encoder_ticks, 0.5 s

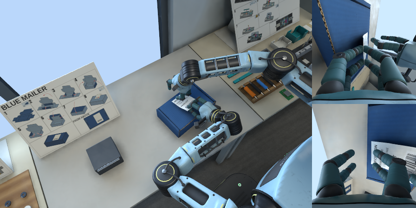R joints 101 5 -105 61 -91 72 58, 620 -2 900, 34 0 -94, -94 0 -34, 40, tips 19 -28 131, 19 28 131, -19 29 131, -19 -28 131. L joints 69 20 -88 117 10 -97 -91, 512 -2 897, 86 0 -50, 50 0 86, 0, tips 18 4 131, 19 -7 130, -19 -4 131, -19 7 130. Torso joints 601. Base. Camera 188 407 1752, 44 -29 -85, -63 -77 -6
3200,2101,854,2745,1017,2870,2706,40,19,-28,131,19,28,131,-19,29,131,-19,-28,131,2838,2277,1049,3374,2166,950,1014,0,18,4,131,19,-7,130,-19,-4,131,-19,7,130,601,0,0,2048

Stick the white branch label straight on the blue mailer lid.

3200,2102,854,2746,1017,2870,2706,40,19,-28,131,19,29,131,-19,29,131,-19,-28,131,2856,2300,1066,3390,2186,981,982,0,18,-8,124,19,11,120,-19,15,120,-19,-10,122,601,0,0,2048
